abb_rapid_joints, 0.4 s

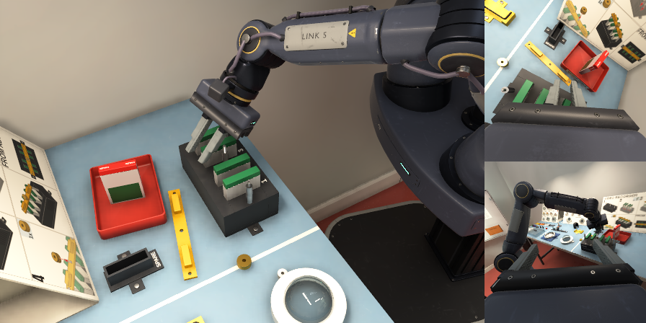R joints 18 -50 -10 139 57 79 91, 222 -141 1185, 55 82 -15, 81 -57 -13, 110. L joints -15 43 18 84 -72 56 -73, 617 58 992, 58 16 -80, 58 -77 27, 21. Torso joints 479. Camera 653 658 1603, -13 -67 -73, -97 22 -3
T_ROB_R: MoveAbsJ [18.4,-49.7,-10.0,139.1,56.7,78.7,91.2], vmax, fine, tool0;
T_ROB_R: g_MoveTo 110.0;
T_ROB_L: MoveAbsJ [-15.2,42.9,18.2,84.2,-71.9,55.5,-73.0], vmax, fine, tool0;
T_ROB_L: g_MoveTo 20.8;
Set_torso [479.5];

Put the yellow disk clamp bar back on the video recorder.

T_ROB_R: MoveAbsJ [18.3,-49.7,-10.0,139.2,56.7,78.6,91.1], vmax, fine, tool0;
T_ROB_L: MoveAbsJ [-8.3,47.9,21.5,72.1,-59.1,60.4,-76.0], vmax, fine, tool0;
